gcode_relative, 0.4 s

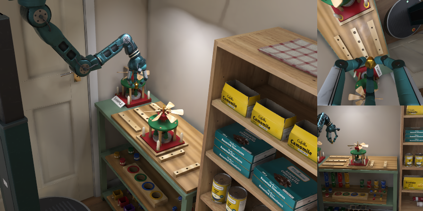R 552 -95 248, -1 2 -100, -49 87 2, 22, tips 0 -19 152, 18 10 152, -15 9 152. Base. Camera -627 -1562 1193, 59 64 -50, 75 -66 4

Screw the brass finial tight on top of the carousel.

G91 G1 X-10.6 Y-103.0 Z13.3 A-0.4 B0.0 C6.5 S7.1
M100 (index) -0.9 0.0 -0.8
M100 (middle) 0.0 0.0 0.1
